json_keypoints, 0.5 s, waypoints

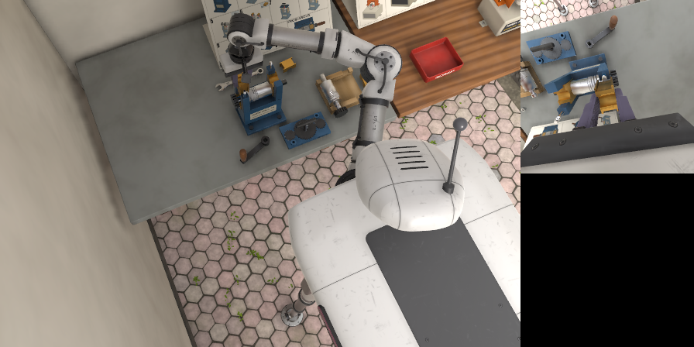R 729 109 233, -5 7 -100, 1 100 7, 29. Base. Camera -6 351 1587, 31 -12 -94, -39 -92 -1
{"arm": {"points": [734.7, 101.3, 353.0, 728.4, 85.1, 231.7, 728.7, 133.8, 235.0]}, "base": [0.0, 0.0, 0.000]}

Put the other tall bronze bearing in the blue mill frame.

{"arm": {"points": [735.1, 105.0, 348.7, 729.6, 101.7, 228.4, 729.8, 121.9, 229.5]}}
